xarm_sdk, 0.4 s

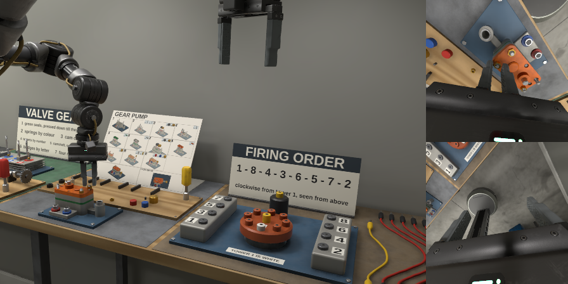R 499 -389 486, 0 0 -100, 0 -100 0, 110. L 427 225 96, 0 0 -100, -89 46 0, 17. Camera 36 -891 484, 60 77 -22, 79 -61 3
right.set_servo_cartesian([499.3, -389.1, 486.4, -180.0, 0.0, 0.0])
right.set_gripper_position(850)
left.set_servo_cartesian([427.2, 225.3, 96.2, -180.0, 0.2, -117.7])
left.set_gripper_position(134)

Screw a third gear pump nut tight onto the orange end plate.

right.set_servo_cartesian([499.1, -389.2, 486.3, -180.0, 0.0, -0.1])
left.set_servo_cartesian([427.4, 225.4, 96.1, -180.0, 0.3, -63.4])
